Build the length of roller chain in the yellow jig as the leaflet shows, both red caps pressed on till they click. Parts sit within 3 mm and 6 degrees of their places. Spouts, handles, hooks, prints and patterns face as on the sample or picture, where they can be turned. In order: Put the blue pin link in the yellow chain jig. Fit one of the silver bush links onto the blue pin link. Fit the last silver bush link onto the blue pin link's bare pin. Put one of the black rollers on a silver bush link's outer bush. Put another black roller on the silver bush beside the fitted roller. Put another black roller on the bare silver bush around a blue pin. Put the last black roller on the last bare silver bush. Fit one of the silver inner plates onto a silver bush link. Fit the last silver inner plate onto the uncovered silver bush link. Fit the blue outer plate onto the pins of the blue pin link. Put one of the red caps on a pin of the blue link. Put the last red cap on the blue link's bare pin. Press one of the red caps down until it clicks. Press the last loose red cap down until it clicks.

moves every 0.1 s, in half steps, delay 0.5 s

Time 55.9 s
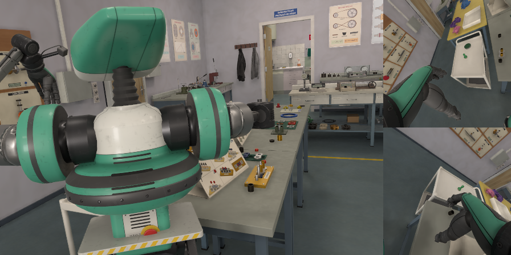C512 R451591531500600501429499571084t515497625i524596626m506597626r490540566l479539560e553543501 L372519509500600501517501401096t515512623i521394624m504394625r487393622l472396602e330530444

R514468604500540500500e461478523
R514480604500540500500
R514500604503540500500
R515524598503540500500
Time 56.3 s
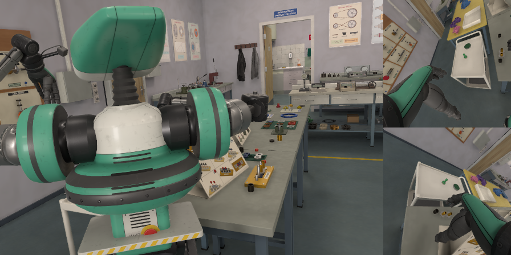C512 R453577547500600500452500588084t515497625i524596626m506597626r490540566l479539560e548538505 L372519509500600501517501401096t515512623i521394624m504394625r487393622l472396602e330530443

R514554585501540499500
R510578570500540500500
R505596547503540500500
R505606528503540500500e460536510
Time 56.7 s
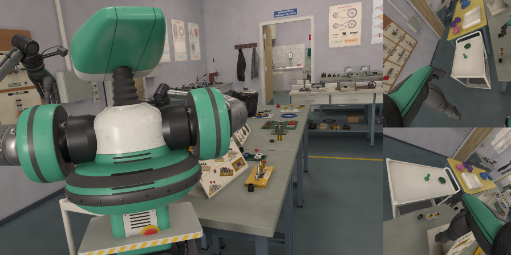C512 R456572568500600499478501598084t515497625i524596626m506597626r490540566l479539560e538535510 L372519509500600501517501401096t515512623i521394624m504394625r487393622l472396602e330530444

R501610513503540500500e460538507
R501610504501540501500e460542504
R500608500500540500500e453548502
R501606501500540500500e448548499
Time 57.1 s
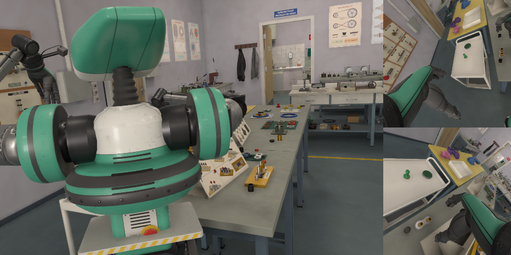C512 R458583584499600499507501600084t515497625i524596626m506597626r490540566l479539560e528540513 L372519509500600501517501401096t515512623i521394624m504394625r487393622l472396602e330530444

R500594500501534499500e449544498
R500576500501528499500e456536494
R500554500500516500500e470526495
R500532500e483514497
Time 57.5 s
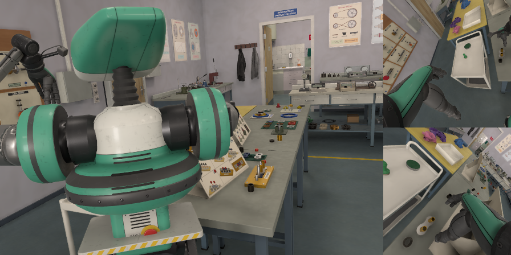C512 R459605587499600500534501594084t515497625i524596626m506597626r490540566l479539560e520548514 L372519509500600501517501401096t515512623i521394624m504394625r487393622l472396602e330530444

R501516499
hold
hold
hold
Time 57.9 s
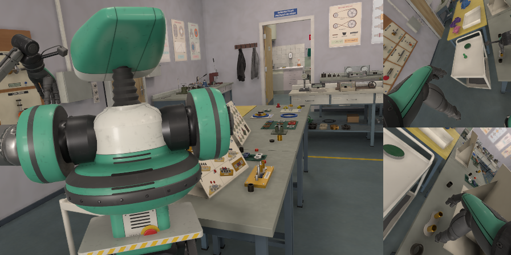C512 R459623586500600500555501584084t515497625i524596626m506597626r490540566l479539560e511556513 L372519509500600501517501401096t515512623i521394624m504394625r487393622l472396602e330530444

hold
hold
hold
R497514500501502499500t500503500i500496500m500496500
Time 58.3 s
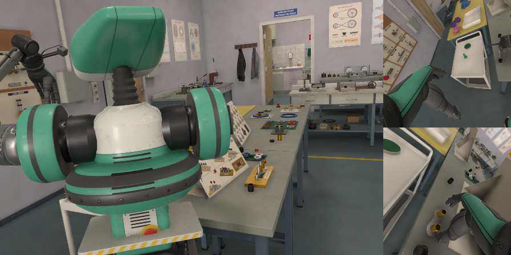C512 R459626586499600500555501583084t515497625i524596626m506597626r490540566l479539560e511557513 L372519509500600501517501401096t515512623i521394624m504394625r487393622l472396602e330530443

R494530500
R496538498i500496500m500496500
R500532500t500502500
R500518500t500502500
R500508500t500500499
Rt500499500
Rt500505500i499497500m500496499r500501499l500501499
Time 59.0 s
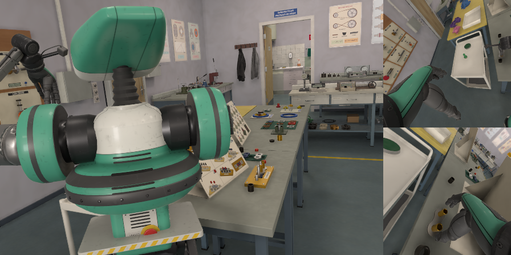C512 R458630586500600500556500583078t515500625i524592626m506593626r490540566l479539560e508559512 L372519509500600501517501401096t515512623i521394624m504394625r487393622l472396602e330530443

Rt500502500i499500500m500499500r499500500l500501500
Rt500501500i500499500m501499500
Rt500503500i500496500m501495500r500500501
Ri500496500m500495500l500499500
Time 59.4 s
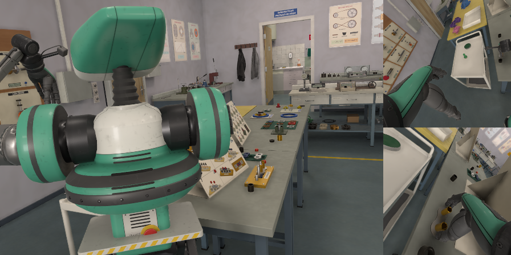C512 R458633586500600500556500583075t515501624i524591626m506592626r490540566l479539560e507560512 L372519509500600501516501401096t515512623i521394624m504394625r487393622l472396602e330530443

Ri500496500m500495500
Rt500503500i500497500
Rt500501500i501500500m500499500
Rt500505500i500499500m500497500r500500498l500501499
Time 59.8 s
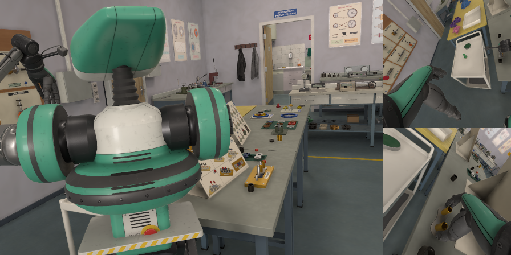C512 R458633586500600500556500583070t515504625i524589626m507589625r490540566l479540560e507560512 L372519509500600501516501401096t515512623i521394624m504394625r487393622l472396602e330530443

Rt500510500i500497500m500495499r500500497l501500497
R501492499t500511500i499496500r500500497l501501497
R501478499t500511500i499495500m500493499r500500497
R500454497t500511499m500492499r500500497l501500498
R499426496r500500497l500500498
R495404483500502500500r500500497l500500498e525456512
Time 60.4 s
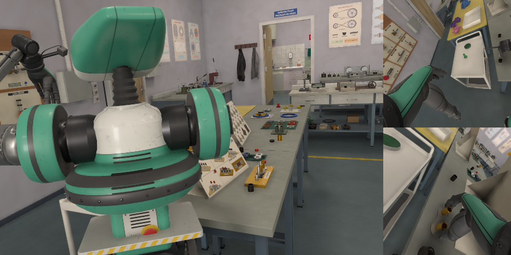C512 R458633586500600500556500583062t515508625i524585626m506585625r490540565l479539558e507560512 L372519509500600501516501401096t515512623i521394624m504394625r487393622l472396602e330530443

R490396466m500493499r500500497l500500498e529452511
R480412440499504499500e525464507
R472440414497506500500r500501498l500501498e520482504
R470470394497508500500e518494499
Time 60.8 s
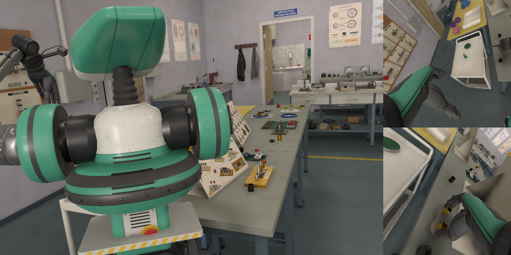C512 R458625586500600500556500583061t515509625i524584626m506585625r490540561l479540555e510557513 L372519510500600501516501401096t515512623i521394624m504394625r487393622l472396602e330530443

R477488385500508500500
R496498381499506499500r499501499l500501499
R517502383497504500500e539510492
R540502390497504500500e553486492
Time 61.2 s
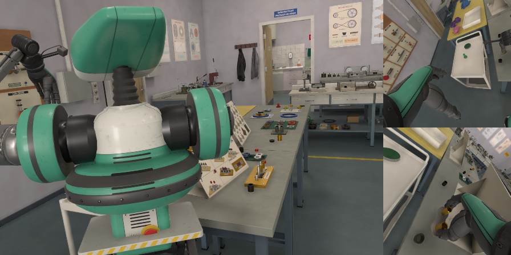C512 R455608575500600500558500581061t515509624i524584626m506585625r491540558l479540553e516550514 L372519509500600501517501401096t515512623i521394624m504394625r487393622l472396602e330530444

R558500397t500510500r500501499e561460492
R574500407e573448487
R587502417e580458478
R599502433
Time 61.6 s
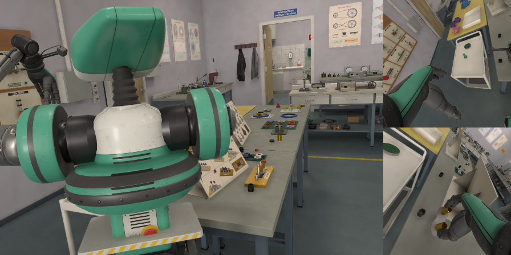C512 R453607552500600501561500579061t515509624i524584626m506585625r490541557l478541551e522552513 L372519509500600501516501401096t515512623i521394624m504394625r487393622l472396602e330530444

R608502452
R614500476
R618500497499498499500e608484419
R614498517499496499500e598482412
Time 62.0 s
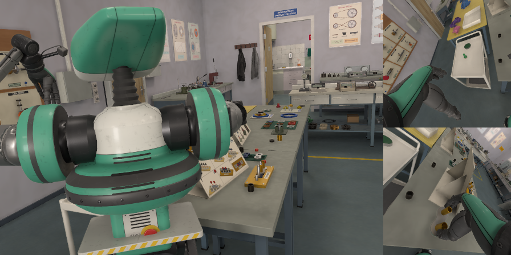C512 R467606534500600501562499578061t515508625i523583626m506584625r490542556l478541551e536543511 L372519509500600501516501401096t515512623i521394624m504394625r487393622l472396602e330530444

R611498534499494499500
R606500546500494500500
R603498558500492500500
R600498563500490500500
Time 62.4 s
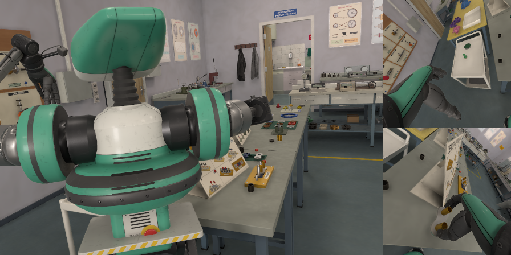C512 R490607528500600500562500579061t515508625i523583626m506584625r490542556l478541551e557541498 L372519509500600501516501401096t515512623i521394624m504394625r487393622l472396602e330530444

R598498567501490499500
R598498567501492499500
R596496569501492499500
R595498567500490500500
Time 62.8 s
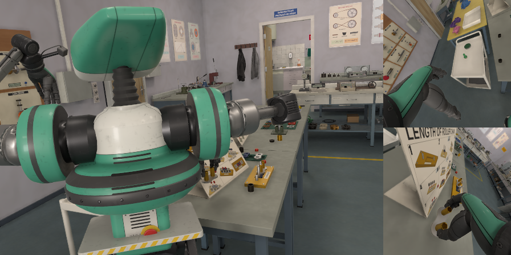C512 R511607537500600499558501582061t515508625i523583626m506584625r490542556l478541551e573540480 L372519509500600501516501401096t515512623i521394624m504394625r487393622l472396602e330530444

R595498567501490501500
R597498566501490501500
R595498567503490500500
R590500564501492499500
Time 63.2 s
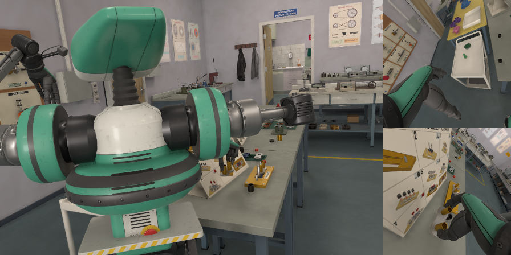C512 R531607551500600499553500585061t515508625i523583626m506584625r490542556l478541551e577539470 L372519509500600501517501401096t515512623i521394624m504394625r487393622l472396602e330530444

R578500558501492499500
R561508545
R541516530500496500500
R521522516
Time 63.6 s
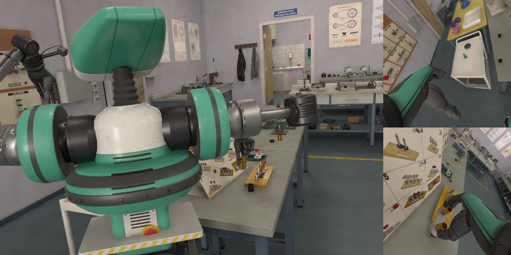C512 R551607565500600499546501589061t515508625i523583626m506584625r490542556l478541551e578539468 L372519509500600501516501401096t515512623i521394624m504394625r487393622l472396602e330530444

R507522507
R499518501
hold
hold
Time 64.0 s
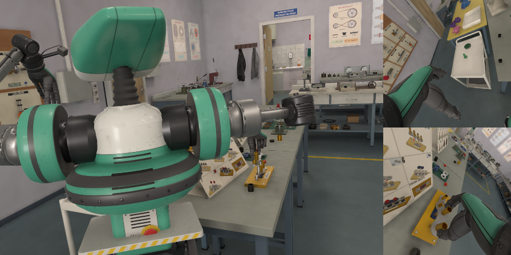C512 R564609574500600499542501591061t515508625i523583626m506584625r490542556l478541551e577540472 L372519510500600501516501401096t515512623i521394624m504394625r487393622l472396602e330530444

hold
hold
hold
hold
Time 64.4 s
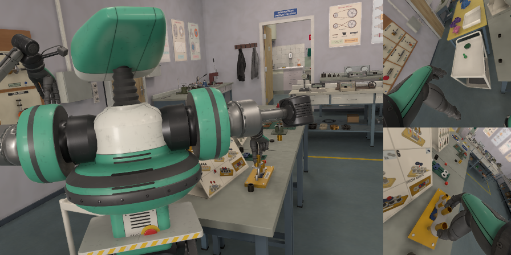C512 R565613575500600499542501591061t515508625i523583626m506584625r490542556l478541551e576540473 L372519509500600501517501401096t515512623i521394624m504394625r487393622l472396602e330530444

hold
R500496500
hold
hold
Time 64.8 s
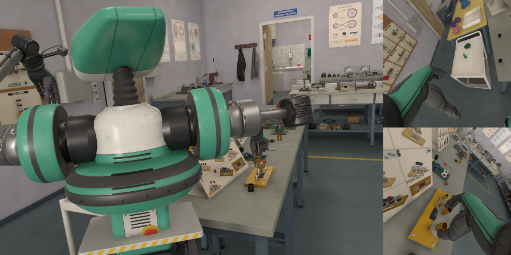C512 R565613575500600499542501591061t515508625i523583626m506584625r490542556l478541551e576540473 L372519509500600501516501401096t515512623i521394624m504394625r487393622l472396602e330530444

hold
R499502501503500500500
R498506504504500502500
R500514503
R500520500e498496504
R500518500
R500510500
R500514500
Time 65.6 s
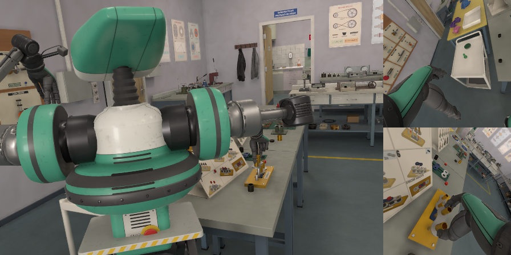C512 R565613576500600500542500591061t515508625i523583626m506584625r490542556l478541551e576540473 L372519509500600501516501401096t515512623i521394624m504394625r487393622l472396602e330530444

R499522499
R499524499
R500522500
R500516500
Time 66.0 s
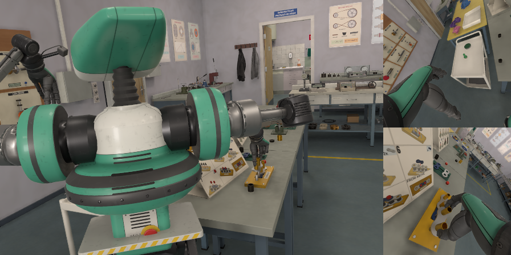C512 R565616576499600501542499591061t515508625i523583626m506584625r490542556l478541551e576540474 L372519509500600501517501401096t515512623i521394624m504394625r487393622l472396602e330530444

R500512500
R500514500
R500520500
R499524499
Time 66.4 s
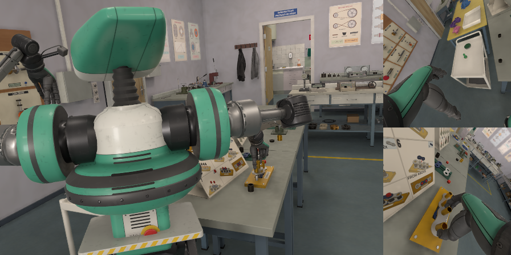C512 R565621576499600501542499591061t515508625i523583626m506584625r490542556l478541551e575541475 L372519509500600501516501401096t515512623i521394624m504394625r487393622l472396602e330530444

R500522500
R500514500
R500506500
R500502500501500499500
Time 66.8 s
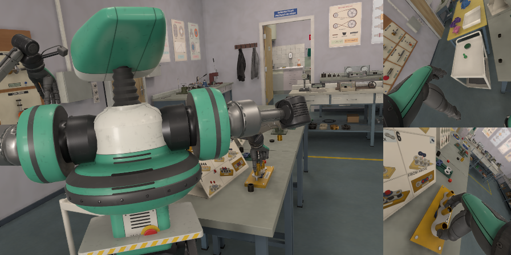C512 R565624576499600501542499591061t515508625i523583626m506584625r490542556l478541551e574542477 L372519509500600501516501401096t515512623i521394624m504394625r487393622l472396602e330530444

hold
hold
hold
Rt500506500i500498500m500497500
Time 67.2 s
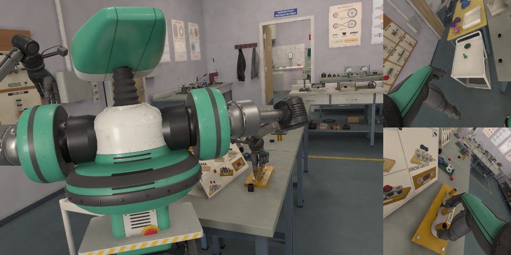C512 R565628576499600501542499591061t515508625i523583626m506584625r490542556l478541551e574543478 L372519509500600501516501401096t515512623i521394624m504394625r487393622l472396602e330530444

R500496500t501500500i500501500m500499500
Rt500499500m500501500
Rt500499500i500502500m500502500
R499492499t500498500i500502500m500503500
R499482499t500497500i500503500m500503500
R501464499t500493500i500509500m500508500r500500503l500499501
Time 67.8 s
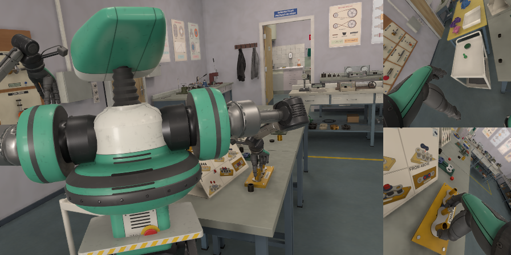C512 R565629576500600501542499591061t515508625i524583626m506585626r490542556l478541551e574543478 L372519509500600501516501401096t515512623i521394624m504394625r487393622l472396602e330530444

R501450499t500495500r500499504l501498505
R500446500r500497505l500499504
R499452499r500499505
R500466500r500500504l500500502
